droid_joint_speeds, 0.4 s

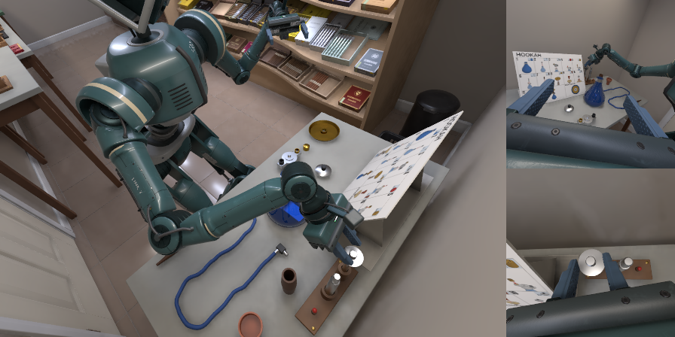R joints 55 34 -39 86 -150 85 40, 647 -289 190, 61 -15 -78, -23 -97 1, 38. L joints 1 36 49 120 -57 90 -38, 335 324 354, 45 -89 -7, -89 -45 -1, 110. Torso joints 326. Base. Camera 575 -519 722, -31 55 -77, 93 36 -11

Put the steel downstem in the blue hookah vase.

[0.00, -0.02, -0.02, -0.09, -0.02, -0.08, -0.02, 0.66, 0.00, 0.00, 0.00, 0.00, 0.00, 0.00, 0.00, 0.00, 0.000, 0.000, 0.000, 0.000]
